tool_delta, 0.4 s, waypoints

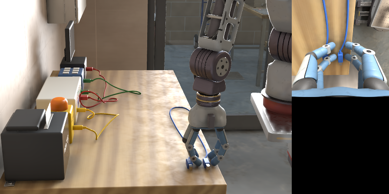R 161 522 1042, 0 100 0, 100 0 8, 23, tips 18 -20 146, 18 19 146, -18 19 147, -18 -19 146. Base. Camera 536, 0 32 95, 100 -1 0

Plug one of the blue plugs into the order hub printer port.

R500500501500500500490t500505500i500495500m500495500r500503500 B500500500
